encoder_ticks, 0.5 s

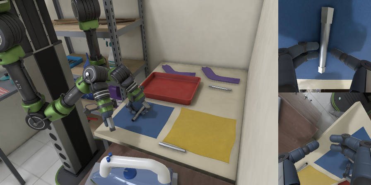R joints -27 -6 134 -38 -106 -131, 395 -135 62, -1 0 -100, -76 64 1, 22, tips 0 -20 129, 12 19 130, -12 19 130. L joints -30 -12 125 -20 -75 -152, 412 77 -16, 4 0 -100, 100 -1 4, 24, tips 0 21 130, 12 -20 131, -12 -20 131. Torso joints 561. Base. Camera 828 -572 592, -45 72 -53, 88 47 -11
1745,1979,3573,1620,843,557,22,0,-20,129,12,19,130,-12,19,130,1710,1911,3466,1822,1196,316,24,0,21,130,12,-20,131,-12,-20,131,561,0,0,2048

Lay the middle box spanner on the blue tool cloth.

1745,1979,3572,1620,843,557,22,0,-20,129,12,19,131,-12,19,131,1725,1931,3505,1836,1144,283,25,0,21,130,12,-21,131,-12,-21,131,561,0,0,2048
